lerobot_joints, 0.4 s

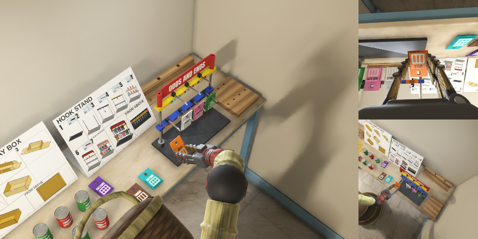R joints 45 -9 58 93 87 42 -131, 564 -264 90, 77 18 -61, -23 97 0, 50. Torso joints 59. Base. Camera -220 281 1481, 53 -35 -78, -54 -84 1
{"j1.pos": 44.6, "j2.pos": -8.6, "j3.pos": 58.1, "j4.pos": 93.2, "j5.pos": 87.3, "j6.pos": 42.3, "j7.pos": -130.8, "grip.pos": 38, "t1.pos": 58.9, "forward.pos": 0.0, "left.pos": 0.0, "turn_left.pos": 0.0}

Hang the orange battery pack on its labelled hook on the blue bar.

{"j1.pos": 50.6, "j2.pos": -7.6, "j3.pos": 68.3, "j4.pos": 87.6, "j5.pos": 101.6, "j6.pos": 59.4, "j7.pos": -147.4, "grip.pos": 35, "t1.pos": 58.9, "forward.pos": -0.1, "left.pos": 0.2, "turn_left.pos": 0.0}
